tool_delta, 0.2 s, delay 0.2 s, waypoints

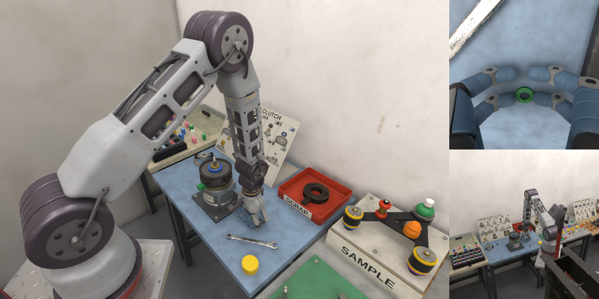R 53 710 574, 0 100 1, -60 -1 80, 10, tips 19 -14 131, 18 12 131, -18 19 130, -18 -18 130. Base. Camera 709, -3 56 83, 100 6 0

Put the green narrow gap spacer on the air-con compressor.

R500500500500500500494t500501498i500496497m500493497r500507497 B500500500
